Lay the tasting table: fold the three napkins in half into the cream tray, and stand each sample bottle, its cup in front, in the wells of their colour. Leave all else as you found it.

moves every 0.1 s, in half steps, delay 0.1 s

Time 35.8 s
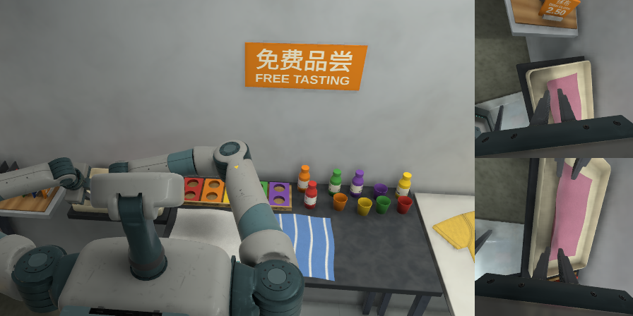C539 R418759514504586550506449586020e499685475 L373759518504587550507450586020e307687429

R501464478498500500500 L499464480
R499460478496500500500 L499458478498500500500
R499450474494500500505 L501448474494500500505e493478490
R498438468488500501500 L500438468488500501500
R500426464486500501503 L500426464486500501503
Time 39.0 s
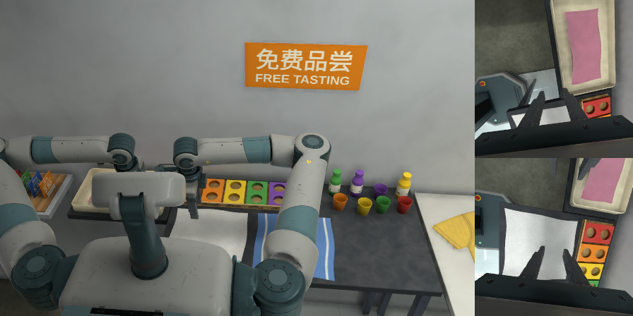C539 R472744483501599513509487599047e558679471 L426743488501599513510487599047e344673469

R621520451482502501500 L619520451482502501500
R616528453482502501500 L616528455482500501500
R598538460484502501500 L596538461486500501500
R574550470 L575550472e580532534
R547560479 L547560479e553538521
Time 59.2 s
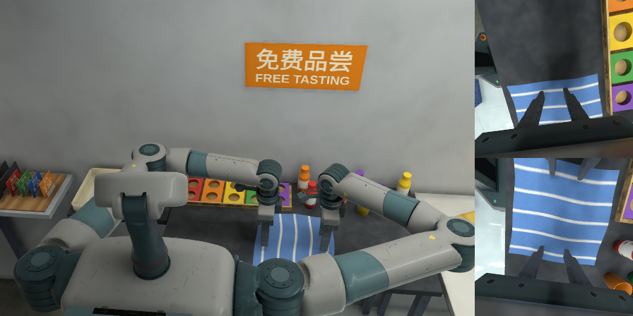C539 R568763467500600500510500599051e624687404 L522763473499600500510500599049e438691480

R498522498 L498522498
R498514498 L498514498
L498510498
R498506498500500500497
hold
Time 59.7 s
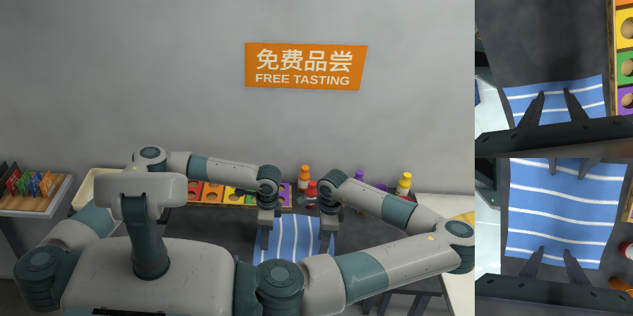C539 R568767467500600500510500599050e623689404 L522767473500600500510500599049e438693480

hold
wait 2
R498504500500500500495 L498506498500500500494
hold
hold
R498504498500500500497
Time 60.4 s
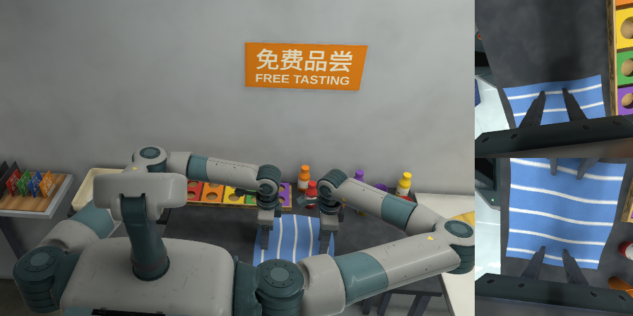C539 R568767467500600500510500599044e623689404 L522767473500600500510500599044e438693480

R498504498500500500492 L498506498500500500492
hold
hold
hold
R498504498500500500492 L498506498500500500493
hold
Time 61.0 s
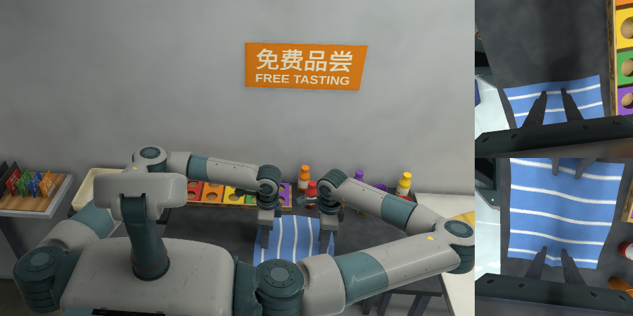C539 R568767467500600500510500599037e623689404 L522767473500600500510500599037e438693480

L498506498500500500497
hold
R500504498500500500493 L498506498500500500494
hold
hold
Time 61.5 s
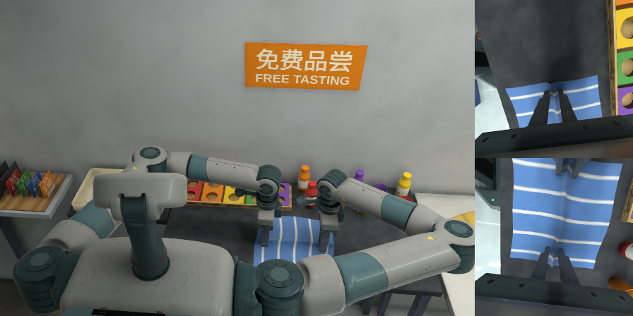C539 R568767467500600500510500599023e623689404 L522767472500600500511500599023e438693480

hold
R500504498500500500492 L498506500500500500492
hold
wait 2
R498504500500500500494 L498506498500500500494
hold
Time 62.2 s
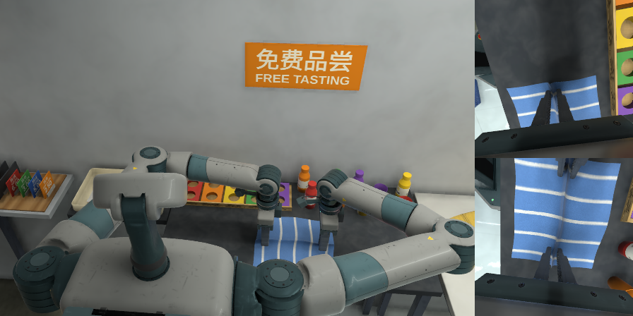C539 R568767467500600500510500599015e623689404 L522767472500600500511500599015e438693480

R498504500500500500497 L498506498
hold
R500504498500500500495 L498506498500500500495
hold
hold
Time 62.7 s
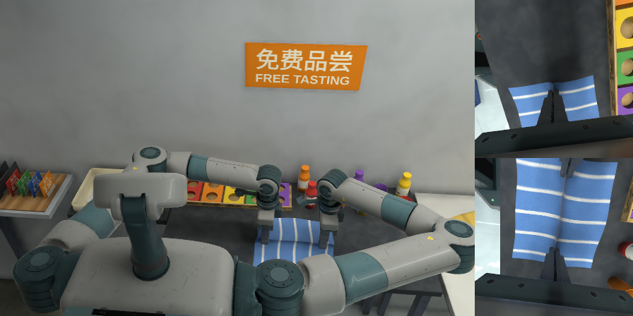C539 R568767467500600500510500599002e623689404 L522767473500600500511500599002e438693480

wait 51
R498498498 L498500498
R498490498 L498492498
R498472498 L498474498
R498452498 L498452498
R498430498 L496430498
R498418496 L496418498
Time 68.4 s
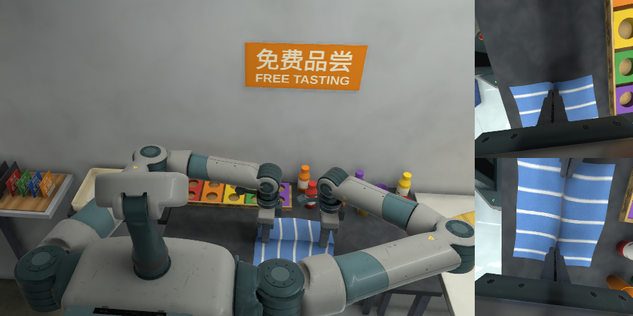C539 R568764468500600500510500599002e624688404 L523765473499600500511500599002e438692480

R498412498 L498412498
R498410498 L498412498
R498410498 L498410498
R498410498e496468506 L498410498e502446498
R498408498 L498408498e504442496
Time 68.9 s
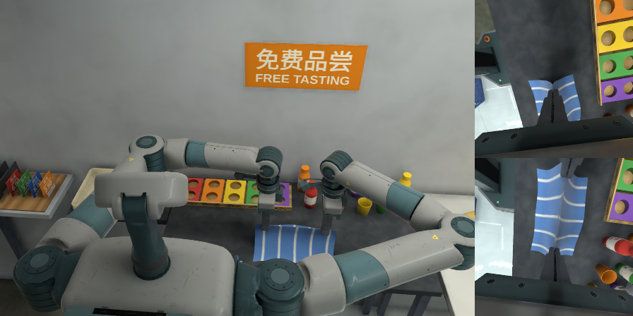C539 R568747467500600500510500599002e624682404 L522747473500600500511500599002e438681480

R496408500 L494410498
R488410503 L486412503
R476416507 L476416507
R457424518504500500500 L457424518504500500500
R437436528508500500500 L437436528508500500500
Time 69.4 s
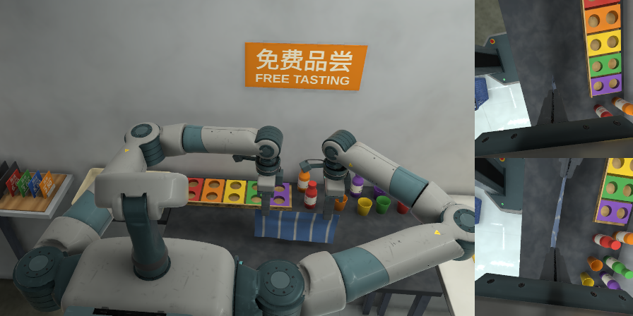C539 R567732468500600500510500599002e623677406 L521732473500600500511500599002e437673480

R418454539510500499500 L418454539510500499500
R406472543512500497500e462478580 L406472543512500499500
R401488548512500499500e455476585 L400486546512500499500
R399496548512500499500e455482583 L399496548512500499500
R399498548514500499500 L399498548512498499500
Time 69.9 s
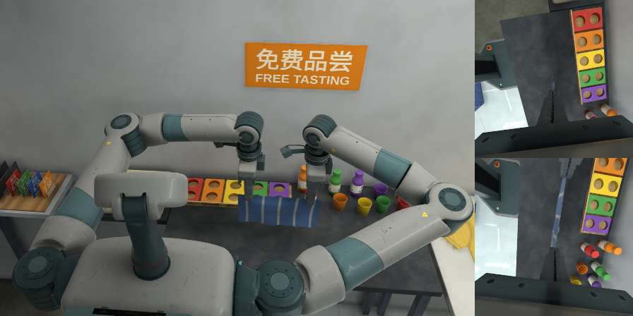C539 R553723475501600506510494599002e617672419 L507724480501600506511494599002e423667483

R396500546514498499500 L397500548512498499500
R397500548514498499500 L396500546512498499500e396496506
R397502548512498499500 L397502548512500499500
R397500548512500499500 L397500548512500501500
R397500548512500499500 L397502548512500501500
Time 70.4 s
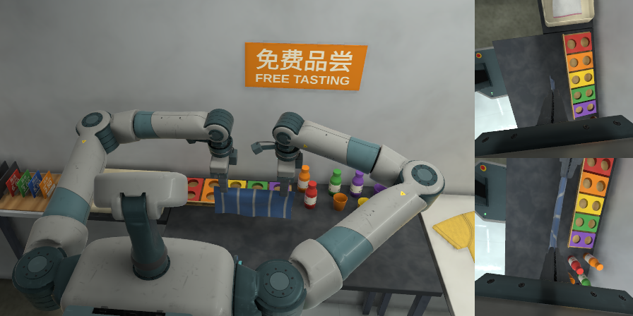C539 R534724484502599514510486599002e606670435 L488724489502599514510486598002e403667485

R397500548514500499500e424490578 L397500548512500501500
R397500548514500499500e422488574 L396500546512500499500
R397500548514500499500 L396500546512500499500
R397500548514498499500 L396500546512498499500
R397500548514498499500 L397500548512498499500
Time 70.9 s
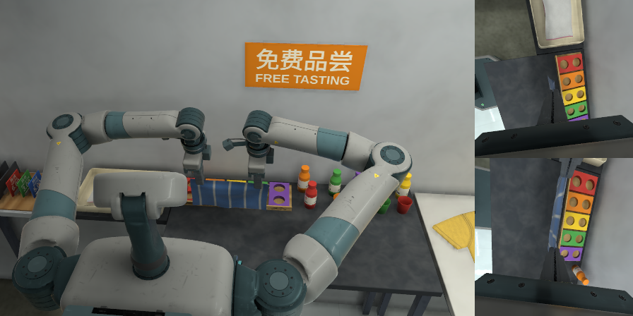C539 R513724495502597522510478597002e588667453 L467724500502597523510477597002e379668483

R399500548514498499500 L397500548512498499500
R399500548514500499500 L397500548512500499500
R399500548512500499500 L399500548512500499500
R399500548514500499500 L399500548512500499500
R399500548514500499500e405494547 L398500546512500499500e406512459
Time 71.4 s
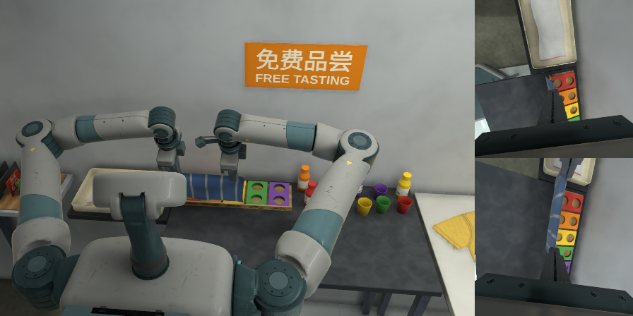C539 R493725504503595530509470595002e571667464 L447725509502595530509470595002e361671477

R399500548514498499500 L399500548514500499500
R399500548514498499500 L399500548514500499500
R399500548514498499500 L399500548514498499500
R399500548514500499500 L398500546512498499500
R401500548514500499500 L398500546512498499500
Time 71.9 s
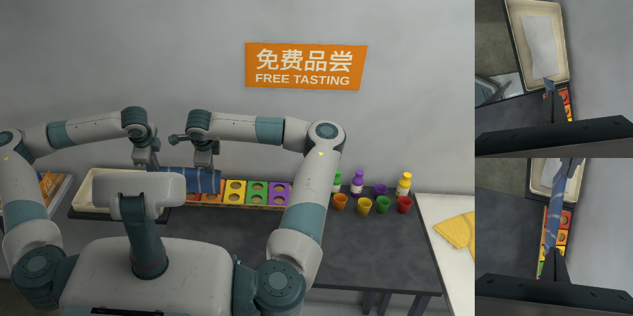C539 R476725513504593537508463593002e556666470 L430725517503593537509463592002e347672470

R401500548514500499500 L399498548514500499500
R401498548514500501500 L401500548514500499500
R401498548514498501500 L401498548514500499500e433512446
R401498548514498501500 L400500546512500499500
R401500548514498499500 L401498548512500499500
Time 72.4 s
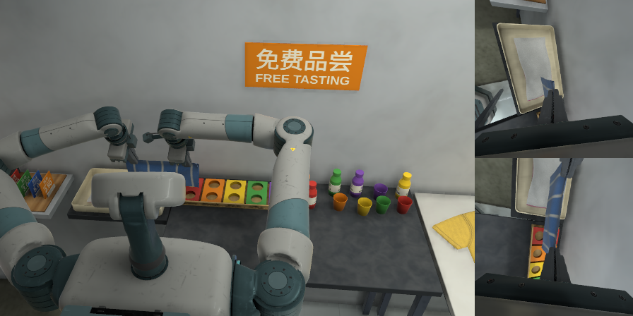C539 R456725522504590544508456589002e537666475 L410725527504589544508455589002e332676460

R401500548514500499500 L401498548512500499500
R401500548514500499500 L401498548514498499500
R401498548514498499500 L401498548514498499500
R402498546514498499500 L402498546514498499500
R408498543512498499500 L408498543512500499500
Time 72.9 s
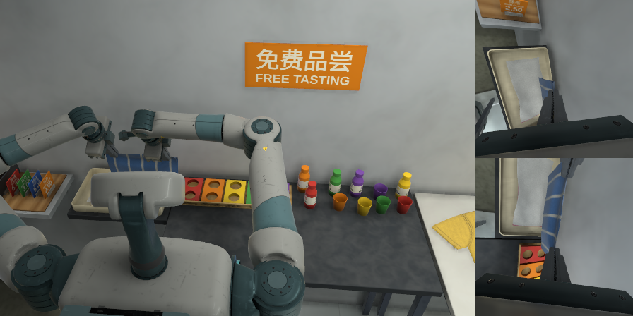C539 R437726532505586551507449586002e516667476 L391726536504586551507449585002e322679450

R418498539512498501500 L418498539512500499500
R438498530 L436496530
R457498520508500502500 L455496519
R477498511 L474496509504500500500
hold
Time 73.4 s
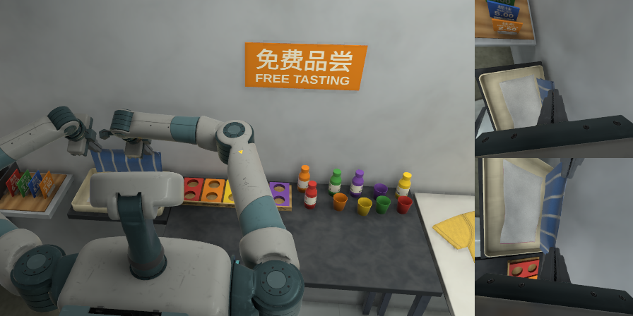C539 R421726539505582557506443582002e499669474 L375726544505582557507443582002e316681443

L496498500
hold
hold
hold
hold
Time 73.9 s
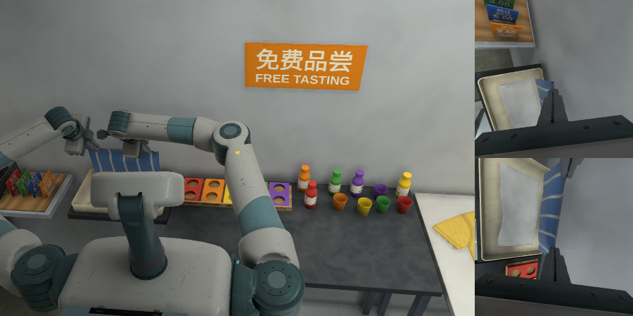C539 R420726540505582557507442582002e498669474 L374726544505582557507443582002e315681442

hold
hold
hold
hold
hold
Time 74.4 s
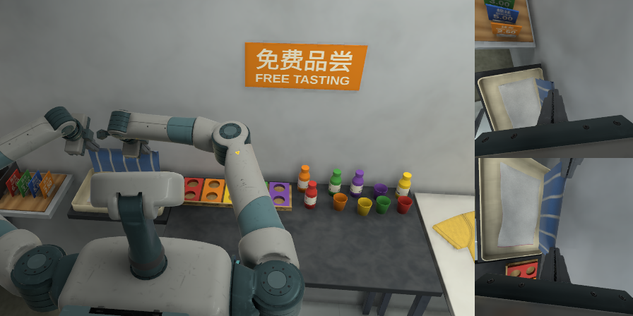C539 R420726540505582557507443582002e498669474 L374726544505582557507443582002e315681442

R502500498 L502500498
R502506500 L502506500
R502518502 L502518502
R502528504 L502528504
R502534506 L502534506
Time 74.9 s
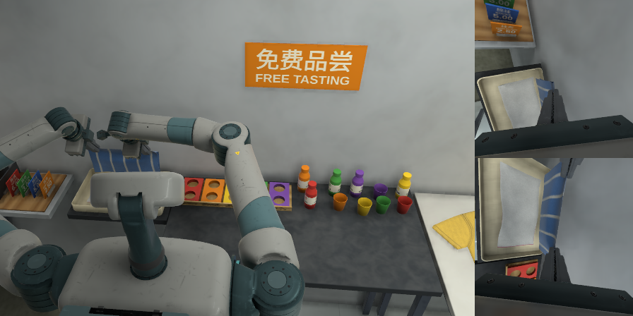C539 R420727540505582557507443582002e498669474 L374727544505582557507443582002e315682442

R502538506 L502538506e502512506
R504538506 L502538506e504510506
R504540502 L502538504
R502536494 L502536494
R501534486 L501534486
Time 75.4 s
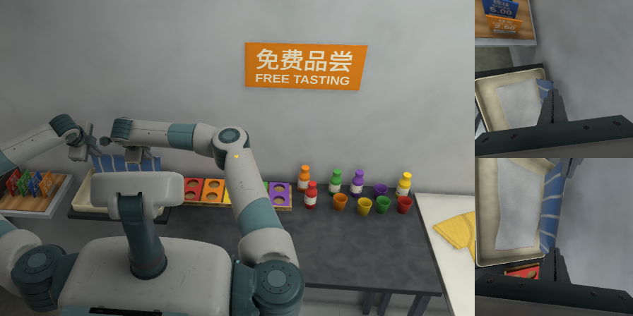C539 R420734541505582557507443582002e498674474 L374734546505582557507443582002e316684443

R501530476 L499528474
R500526468 L498526468
R500522464 L498522464
R500522462 L500522464
R498522464 L498522464
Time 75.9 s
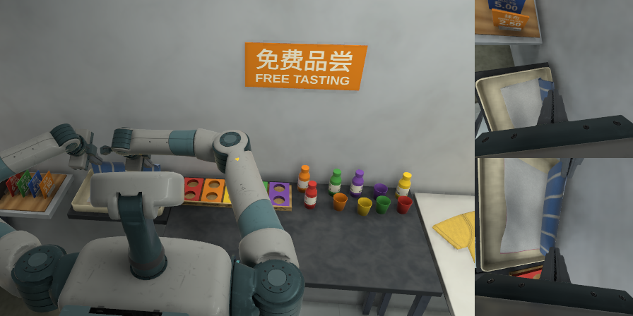C539 R420741538505582558507442581002e499677475 L374740542505582557507442581002e314686440

R500524466 L498524464502500500500
R500524466502500500500 L498524466
R500526466 L498526466
R500526466 L500526466502500500500
R500526466502500498500 L500526466
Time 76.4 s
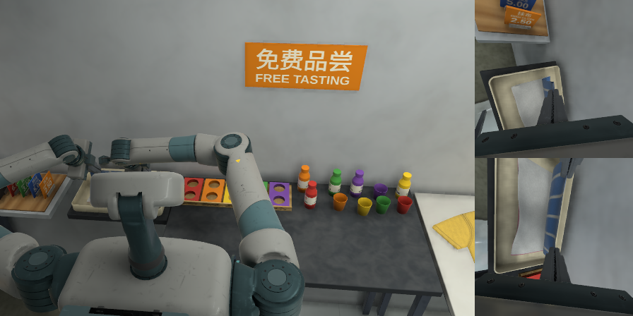C539 R420746531504581558507442581002e500680475 L373746535505581558507442581002e311689435

R500526468 L500524466502500500500
R498526466502500500500 L498526468502500500500
R498526468502500500500 L498526468
R500526468504500500500 L498526468502500500500
R500526468 L498526468502500500500
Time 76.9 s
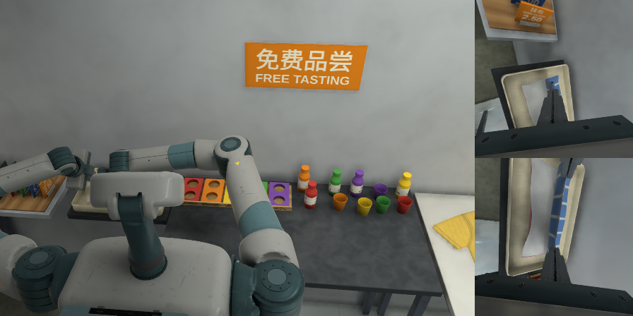C539 R419751525505581559506441580002e499682475 L373751529505581559507441580002e308691431

R500526466 L498526468504500500500
R498528466502500500500 L500526468
R500528468 L498526466
R498528468502500500500 L498526468502500500500
R500526468502500500500 L498526468502500500500
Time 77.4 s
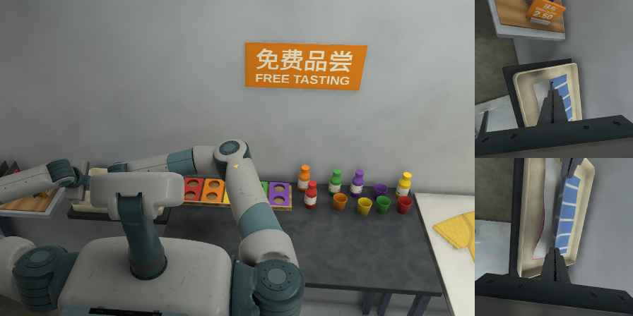C539 R419756520505580560506439579002e499685475 L373756524505579560506439579002e307692427

R500520472 L501522474
R501514480502500500500 L501514480
R501508488
L500502492
hold
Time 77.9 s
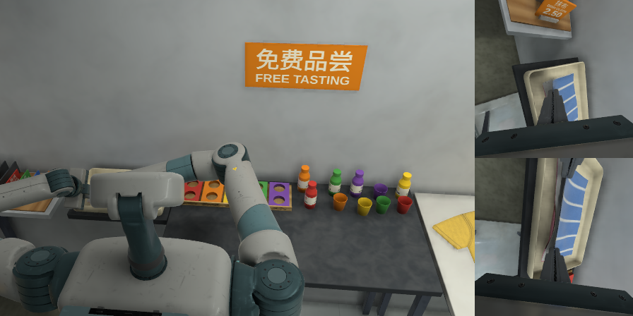C539 R418760515505579561506439579002e498687475 L372760520505579561506439579002e305693424

hold
hold
R502496498500500500510 L502498498502500502510
hold
hold
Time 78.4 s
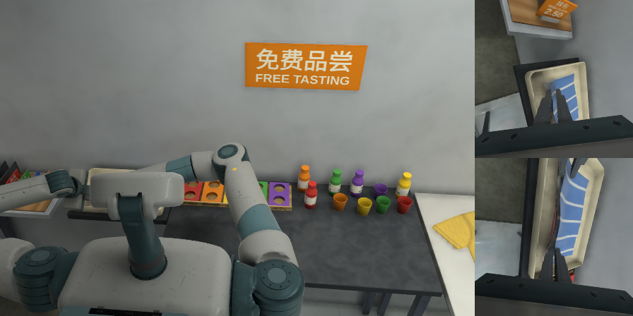C539 R418761515505579561506439579012e498688475 L372761519505579561507438579012e305693424

L502496498500500500500
R502498498502500500508 L502496498500500500508
hold
hold
R502494494 L502494496
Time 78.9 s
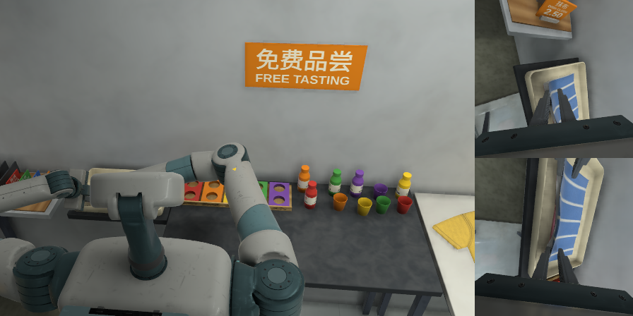C539 R418761515505579562506438578020e498688475 L372761519505579562507438578020e305693424

R501488490 L502488492
R499480486 L501482486
R499474482 L501476480
R499472478 L501472478
R501470476 L501468476
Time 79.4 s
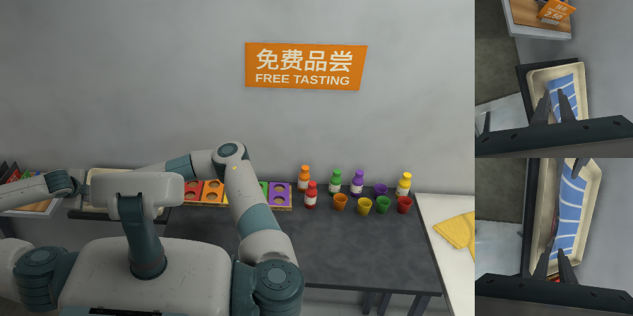C539 R418758513505578562506438578020e498686475 L372758518505579562507438578020e304693423

R501464474498500500500 L499462474498500500500
R501456474494500500505 L498456472496500500505
R500442472490500501500 L498442472490500501500
R500430468486500501504 L500430468486500501503
R498422466484500501500 L500420468484500501500e498464502
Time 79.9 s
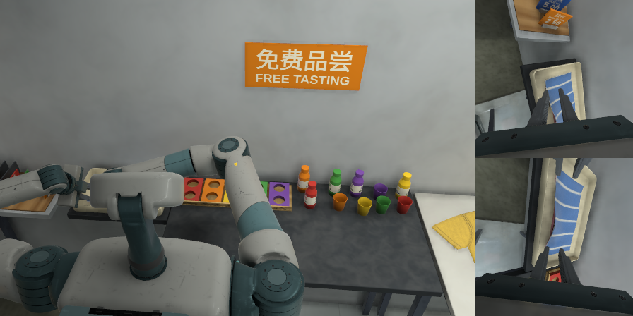C539 R418749508505581559506441581028e498680475 L372749512505581559507441581028e303689419

R498420466482500501500 L500418466482500501500
R498428470484500501500 L500426470484500503500
R501440476488500501500 L499440474486500503500
R501460484492502500500 L501462484
R501478490496502500503 L501478490496500500503
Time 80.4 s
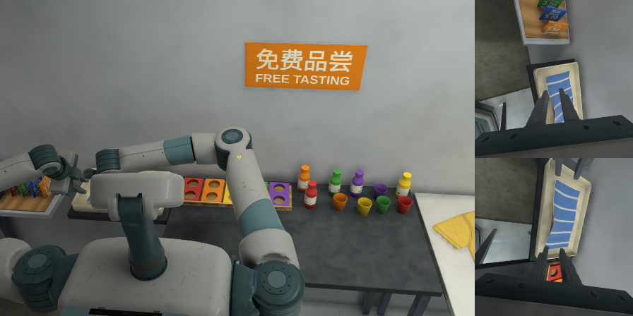C539 R417737503504586551506449586028e499673475 L371737507504586551507449586028e303684420

L502490496
hold
hold
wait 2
R512498497500496500500 L502498496
R524496497500494498500 L502496492498500500500
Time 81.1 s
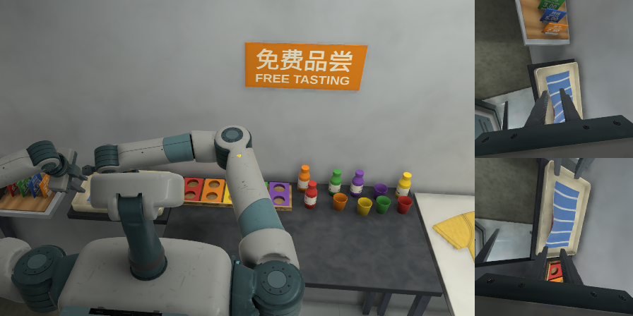C539 R417736503505587550507450586031e499673474 L371736507504586550507450586031e303683420

R550494497500486494500 L501494486496500500500
R574494496499482490503 L501490482494500500503
R598492494499474484500 L501488476494500502500
R616492493499470482500 L500488472492500502500
R626492493497466480500 L500486470492500500500
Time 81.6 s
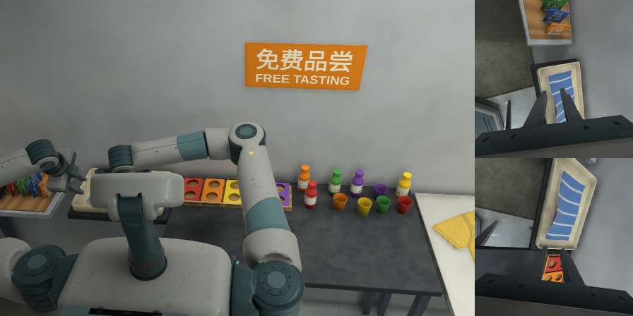C539 R431735502504586551492450586034e513670476 L371735504504588547507453588034e303683419

R632490493497466480504 L500486470492500500504
R634490494497466478500 L500486470490500501500
R634490492497466478500 L500486470490500501500
R634492492497466478500 L498486468490500501500
R632492493497466480504 L500488468490500501504
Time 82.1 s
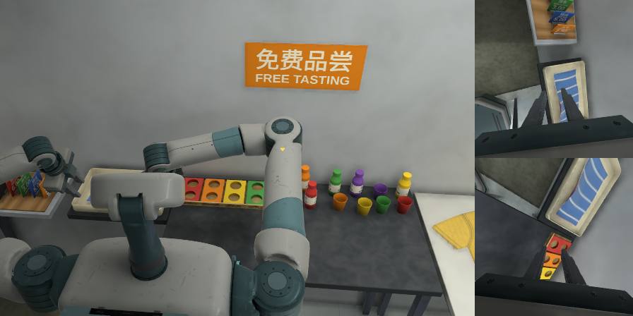C539 R453734502504586550469453583038e532667475 L371733499504590542507457590038e302682418

R632490493497466480500 L498486468492500502500
R632490493497466480500 L500486468492500502500
R634490492499466478500 L500486470492500502500
R634490492499466478504 L500486470490500501504
R634490492499466478500e627482439 L500486470490500501500
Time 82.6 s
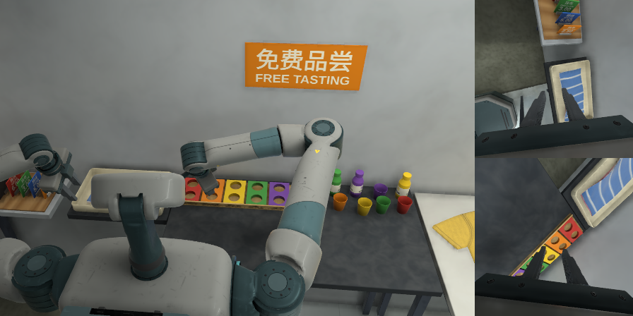C539 R478732501504586550445460573046e557664469 L370730493503593537508462592046e302681417

R632490493497466480500 L498486468490500501500
R632492493497466480500 L498486468490500501500
R632492493497466480504 L498488468490500501505
R632492493499464478500 L500486468490500503500
R634490492499466478500 L500486468492500502500
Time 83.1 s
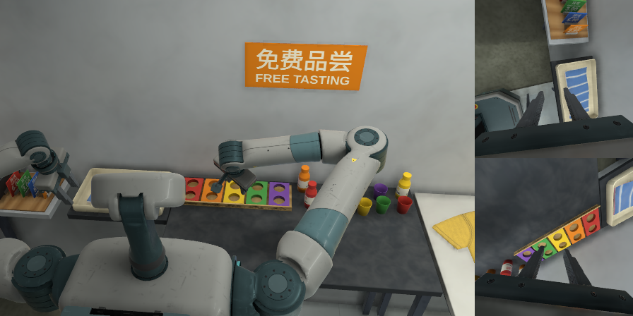C539 R505730500504586550423470557050e586662453 L370728487503595531508469595051e302680416

R632490493499466478500e609502402 L500486468492500502500
R632490493497466480505e600502396 L500486468492500500504
R632490493497466480500 L498486468490500501500
R632492493497464480500 L498486470490500501500
R632490495499464478500 L498486470490500501500
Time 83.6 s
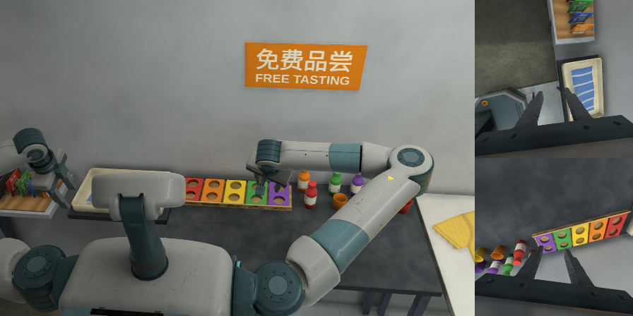C539 R530729499504587550409482537055e606663433 L370726482502597525508474596055e301679416

R632494495499464478504 L498486470490500501504
R630500499499464478500e564524396 L500486468490500501500
R622508503499464478500e553524407 L498486466490500503500
R605522510499468482500 L498488470492500502500
R585534517499476484500 L499490478494500502500
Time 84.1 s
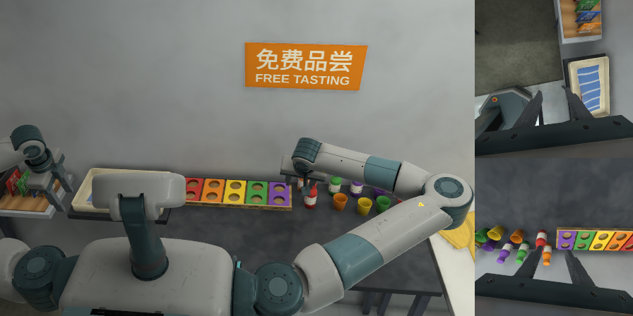C539 R552729500504587550402495516059e617666417 L370724476502598520508480598059e301678415

R563544522 L499494486496500500500
R546550527
R530554528
R520554531
R512554531
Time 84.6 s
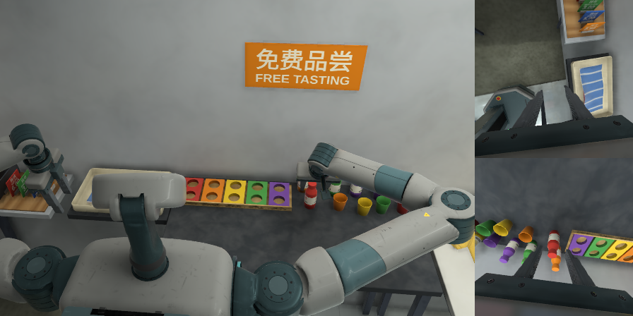C539 R563738505504587550400500508059e620671411 L369723474501598518508482598059e301678415

R506556532
R504552530
R503548526e488512529
R503536520
R501526514
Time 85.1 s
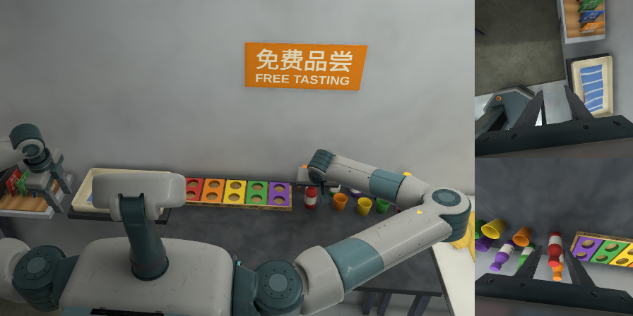C539 R564749511504587550400500508059e618675416 L369723474501598518508482598059e301678415

hold
hold
hold
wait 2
R500502500
R500504502
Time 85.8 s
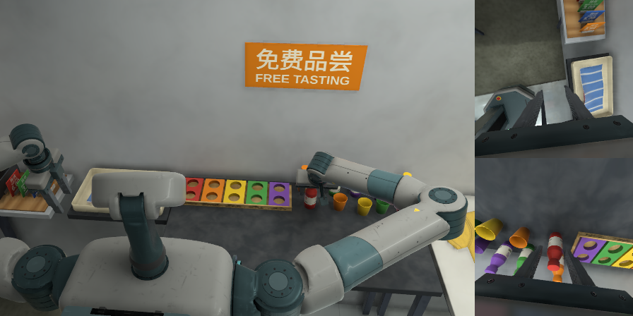C539 R564751512504587550400500508059e618676417 L369723474501598518508482598059e301678415

R500510504
R500514506
R498518508
R499518510
R498516508
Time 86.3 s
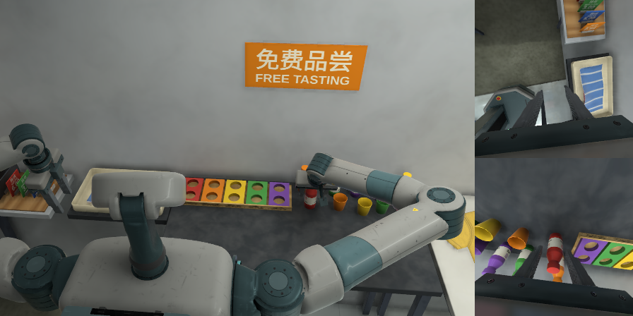C539 R564753513504587550400500508059e617677418 L369723474501598518508482598059e301678415

R498512506
hold
R500502500
hold
R502498498500498500496
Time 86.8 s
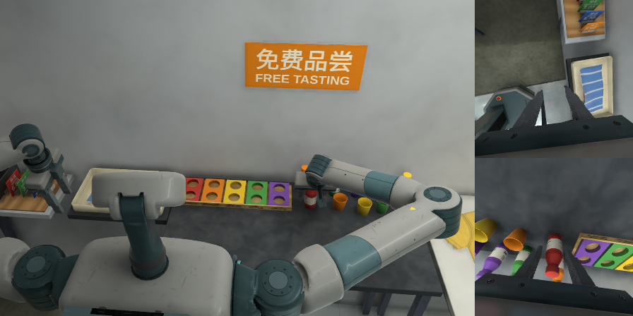C539 R564756515504587550400500508059e617678420 L369723474501598518508482598059e301678415

hold
hold
R500498498500500500496
hold
R500498498500500500496
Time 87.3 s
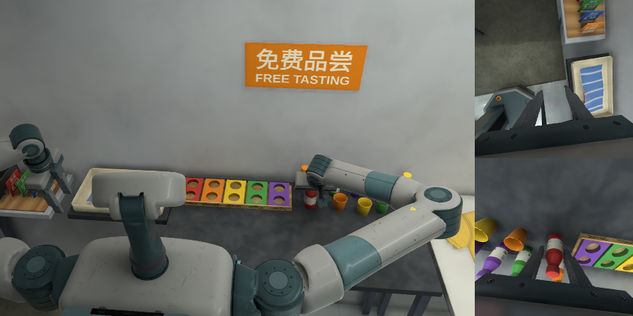C539 R564756515504587550400500508051e617678420 L369723474501598518508482598059e301678415

hold
R500498498500500500496
hold
R500498498500500500496
hold
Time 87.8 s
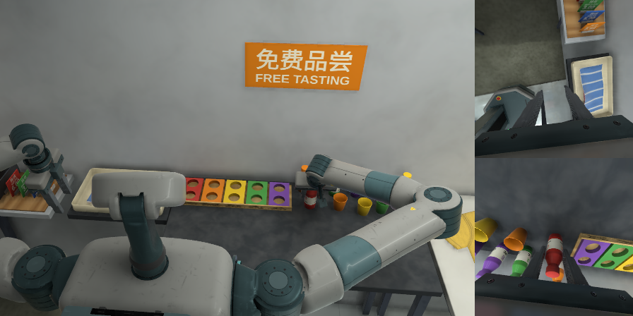C539 R564756515504587550400500508040e617678420 L369723474501598518508482598059e301678415

R500498498500500500496
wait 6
R500492498
R500486498
R500470498
R500456498
R500440498
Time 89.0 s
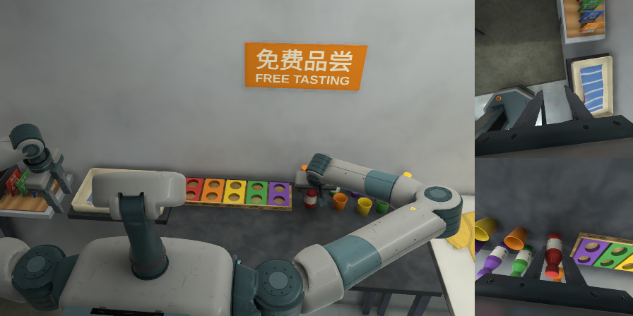C539 R564754515504587550400500508039e617677419 L369723474501598518508482598059e301678415

R498428498
R492424500
R478426503e489464513
R451438511e476462535
R421452518
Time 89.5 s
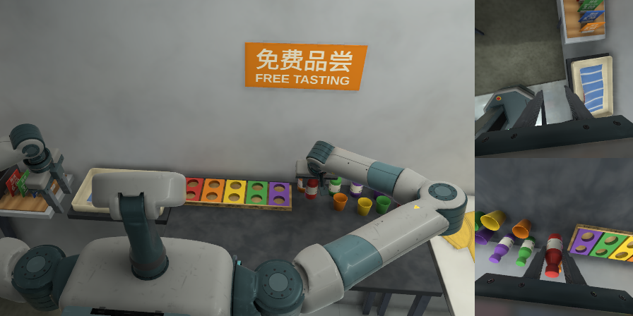C539 R563742515504587550400500508039e617673419 L369723474501598518508482598059e301678415

R399472524
R385486526
R381496527
R379498527
R379498527e419484593
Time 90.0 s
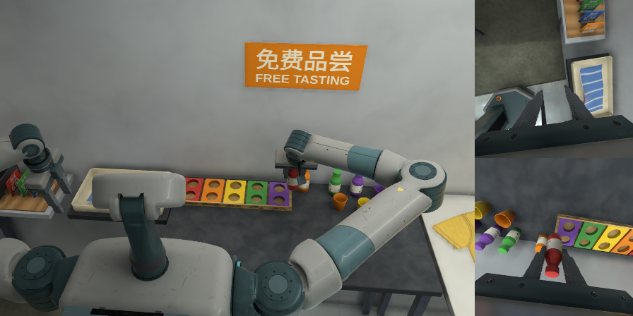C539 R545737519504587549400501508039e608667432 L369723475501598518508482598059e301678415

R377500525e417484589
R377500525
R377500527
R379500527
R379500527
